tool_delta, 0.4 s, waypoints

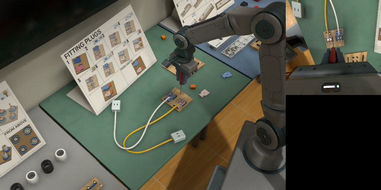R 134 1042 971, 0 100 0, -66 0 75, 20. Base. Camera 1932, -2 76 65, 100 2 0

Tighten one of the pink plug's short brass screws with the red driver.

R515486511500501480494 B500500500
